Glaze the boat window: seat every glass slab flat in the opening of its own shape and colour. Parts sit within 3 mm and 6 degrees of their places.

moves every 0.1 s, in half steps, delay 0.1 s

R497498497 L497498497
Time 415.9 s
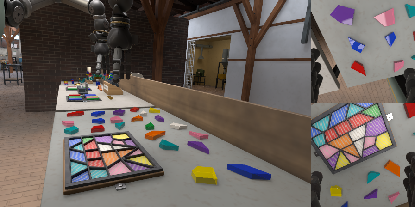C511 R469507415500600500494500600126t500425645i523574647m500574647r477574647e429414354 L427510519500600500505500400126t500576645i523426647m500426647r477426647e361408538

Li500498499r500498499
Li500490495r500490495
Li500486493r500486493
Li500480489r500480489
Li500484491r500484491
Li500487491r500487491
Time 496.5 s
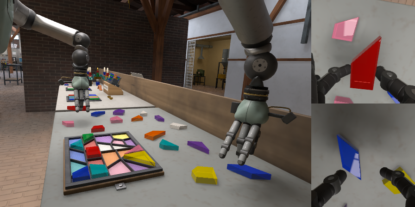C511 R564552380497600497431496428052t500464645i523602629m500534647r477602629e517452332 L411551486497600496459502591033t500526645i523415643m500476646r477423645e346450499

L559496375492572503500e641500512
L560498373490574502500e647502499
L561500371488574501500
L560502373488572503500e659500467
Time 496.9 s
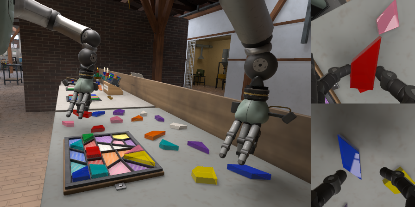C511 R564552380497600497431496428052t500464645i523602629m500534647r477602629e517452332 L424551459491599494515507599033t500526645i523415643m500476646r477423645e376450502

L562504374488574503500e665490448
L560508378488572501500e651498433
L557510379487570501500e633510425
L551508389485564500500e609514425
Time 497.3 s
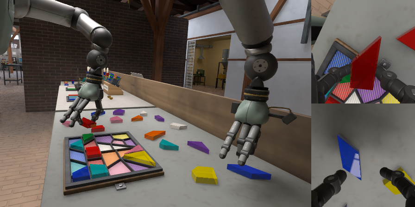C511 R564552380497600497431496428052t500464645i523602629m500534647r477602629e517452332 L437553432484598493564516575033t500526645i523415643m500476646r477423645e411450491

L542506409487552499500e582510433
L525504443492534499500e550508454
L510504472494518499500
L504498491
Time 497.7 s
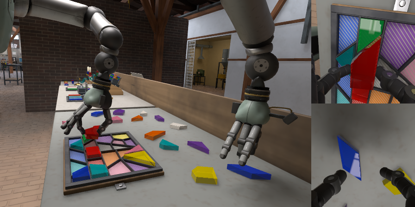C511 R564552380497600497431496428052t500464645i523602629m500534647r477602629e517452332 L447555412480598492588522543033t500526645i523415643m500476646r477423645e430452477

hold
L497498501
hold
hold
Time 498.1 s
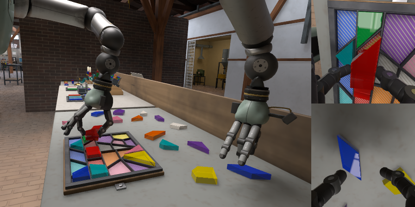C511 R564552380497600497431496428052t500464645i523602629m500534647r477602629e517452332 L448555411480598490589522540033t500526645i523415643m500476646r477423645e430452476

hold
hold
L495500502
hold
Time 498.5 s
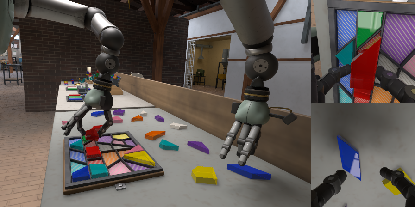C511 R564552380497600497431496428052t500464645i523602629m500534647r477602629e517452332 L448555411480598490589522540033t500526645i523415643m500476646r477423645e430452476

hold
hold
R501498503 L498508499504502500500
R506498507 L498518499506502501500
R509502510 L496522498
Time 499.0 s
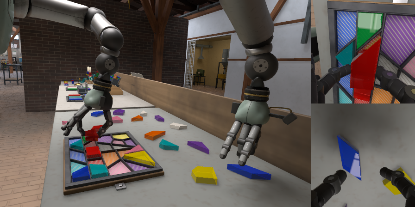C511 R564552380497600497431496428052t500464645i523602629m500534647r477602629e517452333 L447556411480598492589521540033t500526645i523415643m500476646r477423645e431453476

R512506512 L496520498502500501500
R513518515 L497518501
R510532511 L497514501t500492498i500497498m500512497
R506542507 L498508499t500497499i500499499m500504499
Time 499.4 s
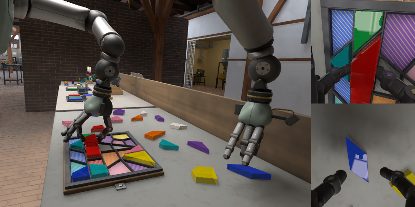C511 R568554383497600497431496428052t500464645i523602629m500534647r477602629e515455341 L447561411479598494589521540033t500526645i523415643m500476646r477423645e432456474

R501544503501502498500t500502500m500498500 L498502499t500501500i500499500m500499500
R497534501t500505500m500494500
R496520498t500508500m500491500 Lt500501500
R495508498t500511500m500489500 L495500498t500501500m500499500
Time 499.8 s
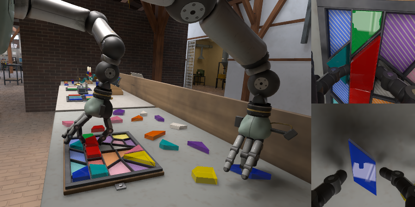C511 R569564384497600497430496429050t500466645i523602629m500533647r477602629e510464350 L448562411480598494589521540036t500528645i523416643m500474646r477423645e433457473

Rt500503500i500499501m500495499r500499501 L493498497t500503500i500498499m500497500r500497499
Rt500504499i500496503m500492498r500496503 Lt500507500i500493495m500492500r500490495
Rt500506498i500494505m500488496r500494505 Lt500508500i500490493m500489501r500486492
Rt500508497i500494505m500487495r500494505 Lt500507500i500490493m500488501r500486492
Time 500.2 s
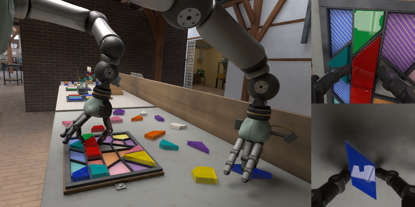C511 R569565385497600498430496429036t500472645i523601630m500525647r477601630e510466351 L447561411480598494589521540039t500531645i523412641m500474646r477420644e433457473

Rt500512497i500494505m500484495r500494505 Lt500503500m500487501r500487491
Ri500494505m500485496r500494505 L496500500i500495496m500486501r500490492
Ri500493505r500493505 Lt500499500i500495495m500486501r500491493
R489494495i500493504r500493504 Li500494495m500486502
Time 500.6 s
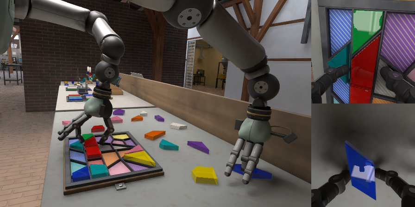C511 R569565385497600498430496429033t500473644i523594636m500524646r477594636e510466351 L447561411480598494589521540048t500536645i523404635m500471645r477404634e432456473

R487494494t500510497i500493504r500493504 Li500494495m500486502
R490494493i500493504m500484495r500493504 Lm500485502
Ri500493504r500493504
Ri500493504r500493504 Lm500484502
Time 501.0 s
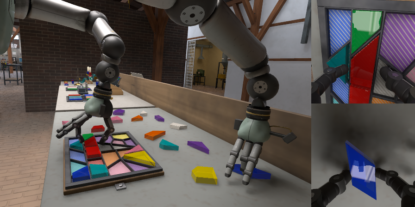C511 R569565384497600497430496429033t500474644i523586641m500525646r477586641e511465348 L448561411480598494589521540049t500536645i523398629m500469645r477398629e432456474

hold
R492492499 Lm500483502
R492480499 L491492496m500482502
R491464496 L490484498
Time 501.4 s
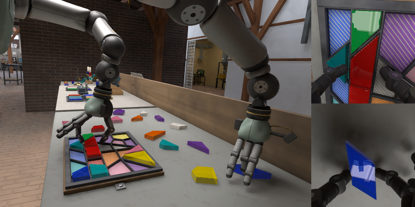C511 R569565384497600498430496429033t500474644i523580645m500525646r477580645e511464348 L448561411480598494589521540049t500536645i523397629m500469646r477398629e432456474

R491450496 L497472501m500502500
R486444496 L498468505500496500500m500511499
R470452498500502500500 L496474520503488499500m500512499
R450468500500504500500 L489482539504478500500
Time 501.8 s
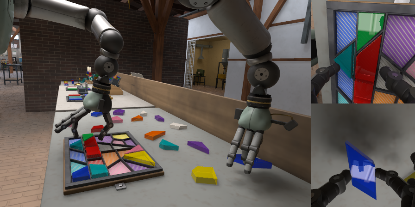C511 R568556384498600498430497429033t500474644i523579645m500525646r477579645e514457342 L447556411480598493589521541060t500535645i523397629m500458647r477398629e431453475

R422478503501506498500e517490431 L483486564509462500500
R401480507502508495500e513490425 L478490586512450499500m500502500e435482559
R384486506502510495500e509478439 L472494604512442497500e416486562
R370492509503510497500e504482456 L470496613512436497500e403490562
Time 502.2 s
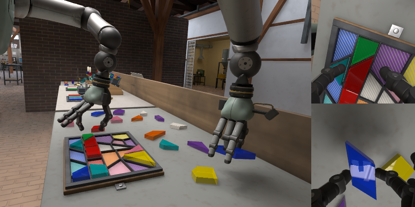C511 R553551384500600498427499432033t500474644i523579645m500525646r477579645e518452325 L444553424482598494575517564053t500535645i523397629m500465647r477398629e421450484

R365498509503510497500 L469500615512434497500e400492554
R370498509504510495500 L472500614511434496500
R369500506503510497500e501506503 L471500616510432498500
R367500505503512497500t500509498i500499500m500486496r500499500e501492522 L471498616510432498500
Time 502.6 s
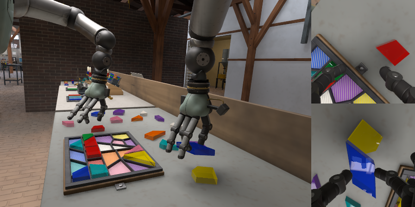C511 R526550386504600501422504438028t500476644i523579645m500521645r477579645e519450317 L438553449488599495535509593052t500535645i523397629m500466647r477398629e398448497

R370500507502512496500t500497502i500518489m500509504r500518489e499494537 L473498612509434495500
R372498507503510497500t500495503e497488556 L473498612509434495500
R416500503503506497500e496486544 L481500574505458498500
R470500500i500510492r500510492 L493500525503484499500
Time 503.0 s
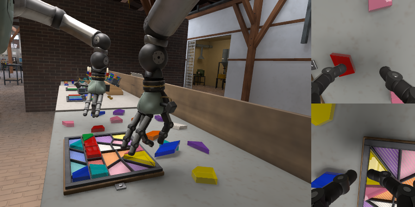C511 R497550388508600503417508445019t500480643i523591638m500516645r477591638e519448324 L432553475493600496484503599052t500535645i523397629m500466647r477398629e376448502

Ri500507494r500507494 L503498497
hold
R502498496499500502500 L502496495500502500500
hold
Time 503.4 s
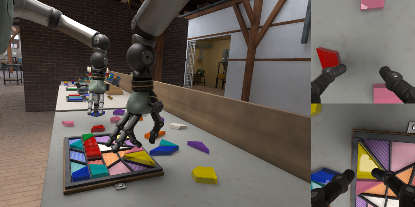C511 R494550388509600504417509446026t500478645i523601630m500521646r477601630e518447326 L432553479494600497477502597052t500535645i523397629m500466647r477398629e374448502

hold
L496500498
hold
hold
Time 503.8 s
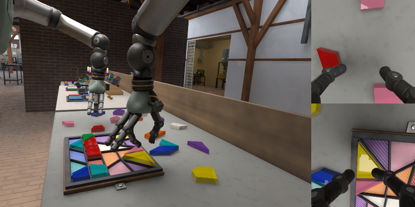C511 R493550388508600503417508445026t500477645i523602630m500521646r477602630e518447326 L431553479494600496478502597052t500535645i523397629m500466647r477398629e374448502

hold
R500502500500506500500t500496500m500504500 L498498499500498500500
R500506504502514501500t500492500m500507500 L498500505500496500500
R505510513504536502500t500489500m500510500 L494500519501488498500
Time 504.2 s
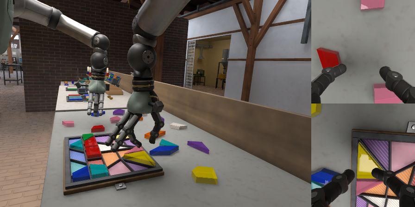C511 R494550388508600503416508447027t500477645i523602630m500522647r477602630e518447327 L431553479494600496477502597052t500535645i523397629m500466647r477398629e373448502

R512512523505560502500t500489500m500510500 L491500531503480499500
R517512531505580502500 L488500543503474499500
R518508538507594503500 L486500551503470497500
R519504541507602505500m500502500e494504534 L488500553502466496500
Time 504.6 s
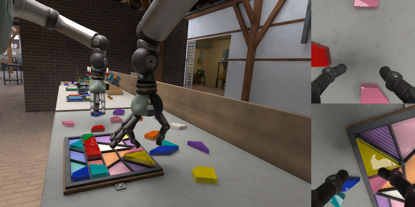C511 R496553393507600503401508486048t500466645i523602630m500532647r477602629e518452329 L430554485495600497464501593052t500535645i523397629m500466647r477398629e369449502

R521502542507604505500e494490534 L486498553501466498500
R521500542507604503500e492508534 L485498555503468499500
R520500539507604503500e492518527 L487498555503468497500
R520500539507606505500e491508531 L486498553502466496500
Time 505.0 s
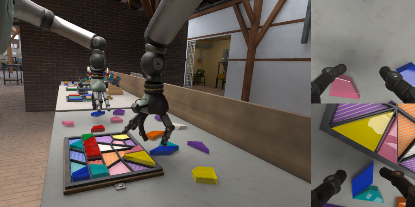C511 R501554403506600503421503561052t500464645i523602629m500534647r477602629e516453336 L427554498498600497442501581052t500535645i523397629m500466647r477398629e363449502

R521500542507604505500e489504535 L486500553502466496500
R521504542505604502500e487516534 L487504555501466498500
R519510541505606502500e486526537 L487510555501466498500
R521512542505606504500e483516543 L488512553502468496500
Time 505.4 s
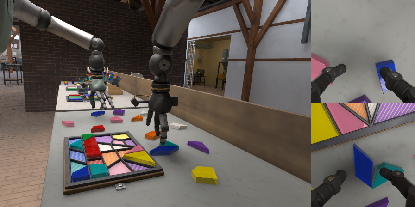C511 R505554413505600503488498599052t500464645i523602629m500534647r477602629e514455343 L424555511500600497423502563052t500535645i523397629m500466647r477398629e358449501

R522514540505600504500e482514540 L486514551502468496500
R518512534505588502500e484522532 L487514545501472498500
R513512525504572502500e484524526 L489512535501478498500
R508506512502544501500 L496504520501486498500
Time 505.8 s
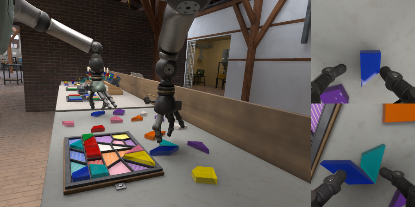C511 R509558422503600503559496581052t500464645i523602629m500534647r477602629e511460351 L422558522503600498410504543052t500535645i523397629m500466647r477398629e357451501

R503502503502522501500 L497500507500492500500
L499498502
hold
R498498499
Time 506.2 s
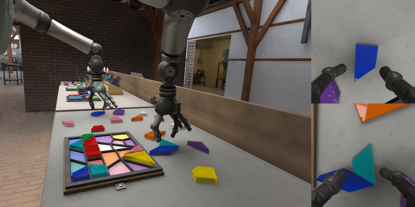C511 R511559425503600503576496565052t500464645i523602629m500534647r477602629e509462353 L421559526504600498407504536052t500535645i523397629m500466647r477398629e358452501

hold
R499498497
hold
R502498496
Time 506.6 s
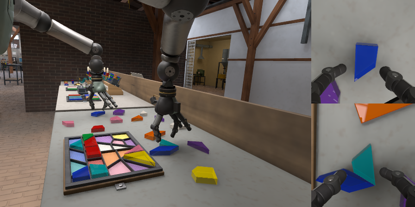C511 R511559425503600503576496565052t500464645i523602629m500534647r477602629e509462353 L421560526504600498407504536052t500535645i523397629m500466647r477398629e358452501

R505500498 L501496494
R506500496
hold
hold
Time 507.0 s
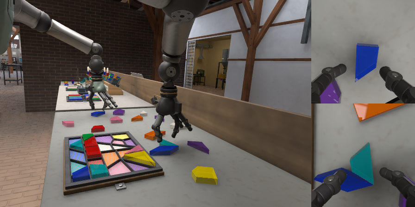C511 R512559425503600503575496566052t500464645i523602629m500534647r477602629e509462353 L421559525504600498407504537052t500535645i523397629m500466647r477398629e358452501

R499498497
hold
R498502499
R496510498500498500500
R496520498498496499500
R496524498498496499500
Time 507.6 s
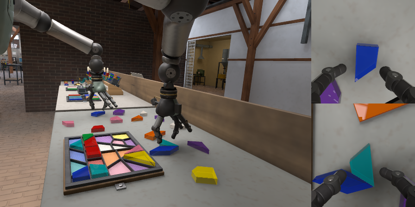C511 R511561425503600503575496566052t500464645i523602629m500534647r477602629e509463353 L421559525504600498407504537052t500535645i523397629m500466647r477398629e358452501

R496522498t500503500m500497500
R497514497t500507500m500493500
R499506497t500510500m500490500
Rt500505500m500496500
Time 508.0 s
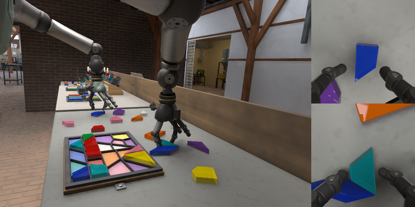C511 R511565425503600502574497567045t500467645i523602629m500530647r477602629e508465355 L421559525504600498407504537052t500535645i523397629m500466647r477398629e358452501

Rt500504499i500499501m500494499r500499501
Rt500508498i500495504m500488497r500495504
Rt500512497i500494505m500483495r500494505
Ri500494505r500494505
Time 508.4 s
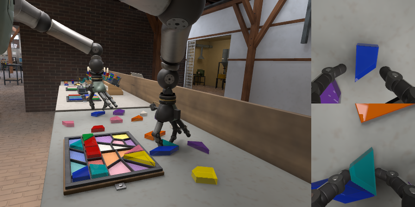C511 R511565425503600502574496567034t500472645i523600632m500524646r477600632e508465355 L421559525504600498407504537052t500535645i523397629m500466647r477398629e358452501

Rt500512497i500494505m500485495r500494505
R500492496i500494505r500494505
R500480496t500511497i500493505m500484495r500493505
R499466497i500494504r500494504
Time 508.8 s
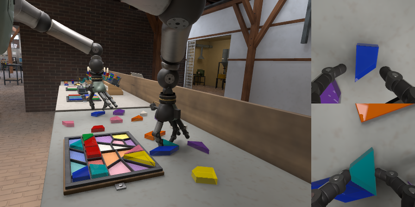C511 R511564425503600502574496567033t500473645i523593637m500524646r477593637e508465355 L421559525504600498407504537052t500535645i523397629m500466647r477398629e358452501

R496452498502498501500
R491450492500490500500i500496502r500496502
R481460483500478500500e510460493
R465474470498456499500i500496502r500496502e511454485
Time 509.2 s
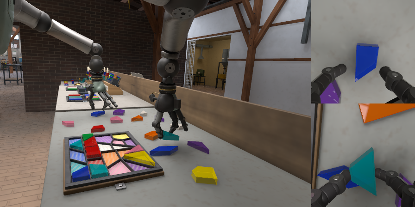C511 R510555424503600503570496571033t500473645i523587641m500524646r477587641e510461353 L421559525504600498407504537052t500535645i523397629m500466647r477398629e358452501

R446480454497430501500i500495502r500495502e513462480
R432486440497412501500e515472470
R424492434497402501500i500495502r500495502e513476471
R420496432497396501500i500496502r500496502e510482476
